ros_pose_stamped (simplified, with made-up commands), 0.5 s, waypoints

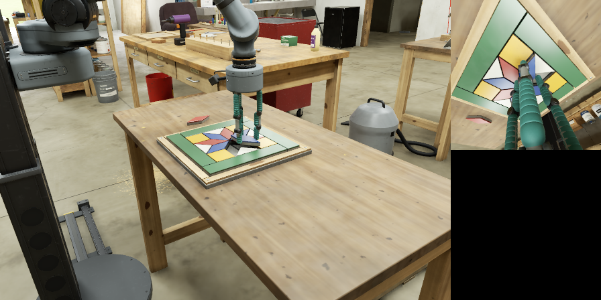R 494 -330 55, 0 0 -100, -12 -99 0, 47. Base. Camera -8 -1116 451, 44 79 -43, 87 -50 -4
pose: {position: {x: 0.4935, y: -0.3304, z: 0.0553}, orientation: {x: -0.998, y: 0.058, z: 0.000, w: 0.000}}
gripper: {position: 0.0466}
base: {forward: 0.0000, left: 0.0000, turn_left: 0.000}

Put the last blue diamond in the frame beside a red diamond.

pose: {position: {x: 0.4935, y: -0.3304, z: 0.0513}, orientation: {x: -0.999, y: 0.051, z: -0.001, w: -0.002}}
gripper: {position: 0.0419}
base: {forward: -0.0002, left: 0.0003, turn_left: 0.000}
